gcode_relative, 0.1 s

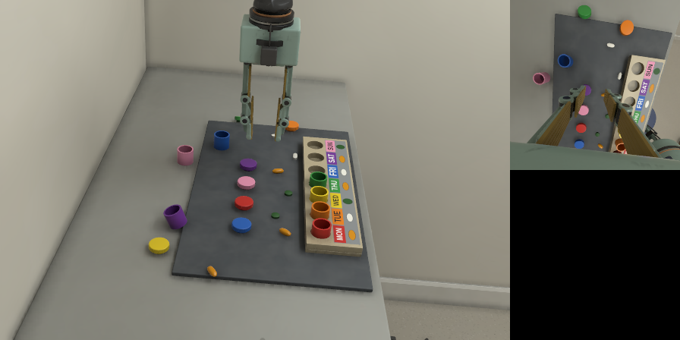R 768 -106 110, -2 0 -100, -83 -55 2, 50. Base. Camera 103 904 766, 47 -70 -54, -80 -59 7

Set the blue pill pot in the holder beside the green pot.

G91 G1 X21.2 Y-0.9 Z-1.4
